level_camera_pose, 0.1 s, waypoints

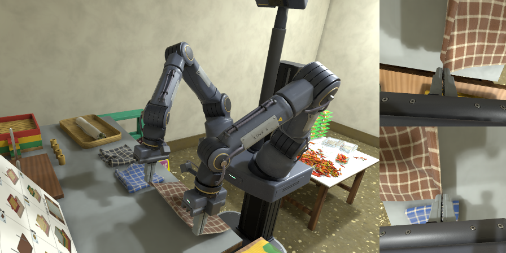R -102 527 772, -9 99 -7, -80 -11 -59, 2. L 62 528 550, -9 99 -7, 80 11 59, 2. Base. Camera 1390, 3 39 92, 100 -7 0
R474632443491599493420489441002 L515632387491599493580511559002 B500500500

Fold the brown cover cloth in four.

R467632438489599492421486441000 L508632382489599492579514559001
